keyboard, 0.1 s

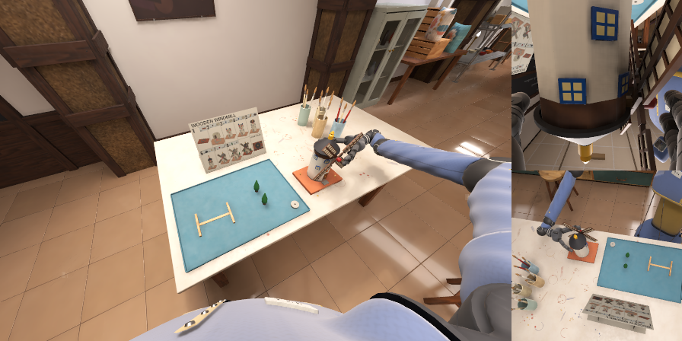R 392 567 662, -92 2 -39, 39 -6 -92, 152, tips 0 -92 177, 15 90 179, -15 90 178. Base. Head -3 47. Camera 777, 0 74 68, 100 1 0

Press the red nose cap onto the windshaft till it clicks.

> a6 s3
